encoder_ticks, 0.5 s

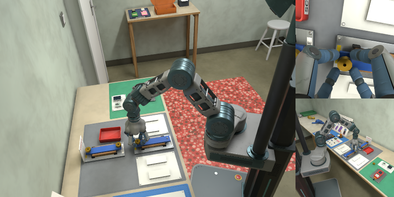R joints -70 70 31 104 0 44 -169, 510 157 53, 0 0 -100, -98 19 0, 35, tips 0 -28 158, 28 0 158, 0 27 157, -28 0 157. Torso joints 576. Base. Camera 147 935 1004, 27 -74 -62, -96 -28 -8
1249,2848,2401,3236,2046,2552,124,35,0,-28,158,28,0,158,0,27,157,-28,0,157,576,0,0,2048

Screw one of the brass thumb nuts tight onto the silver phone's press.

1247,2850,2401,3237,2047,2551,183,23,0,-22,158,20,0,158,0,21,157,-21,0,157,576,0,0,2048
